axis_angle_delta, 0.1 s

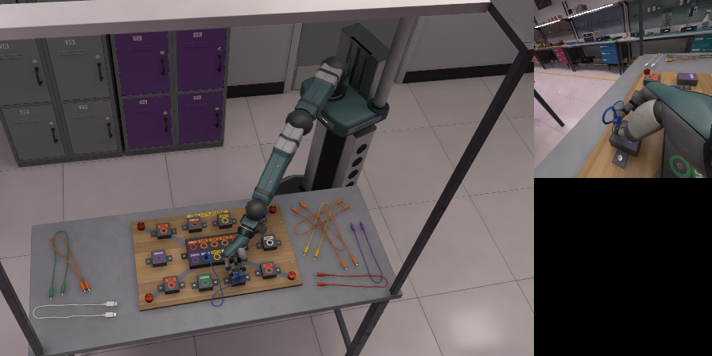R 780 456 66, 18 72 -67, 96 -27 -4, 4, tips 13 34 124, 16 61 125, 6 45 63. Base. Camera 1408 1263 1846, -42 -48 -77, -83 55 10

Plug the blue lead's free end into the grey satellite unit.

position: -0.1 -0.1 -0.2; rotation: -0.23 0.60 0.77 0.1; gripper: 0.0; thumb: 0.2 1.9 -0.6; index: 0.3 -1.9 -0.7; middle: 0.0 0.0 0.0
base: 0.0 0.0 0.0
